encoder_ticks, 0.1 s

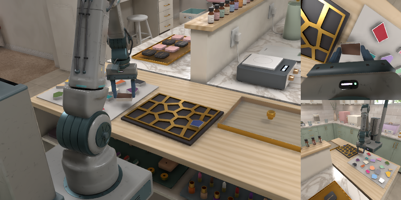R joints -9 19 20 121 -9 42 3, 431 183 59, 0 0 -100, -53 85 0, 61. Torso joints 478. Camera -382 -544 609, 71 53 -47, 57 -82 -5
1947,2262,2276,3419,1941,2526,2081,61,478

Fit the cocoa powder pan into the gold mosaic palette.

1923,2243,2233,3441,1966,2517,2241,52,478
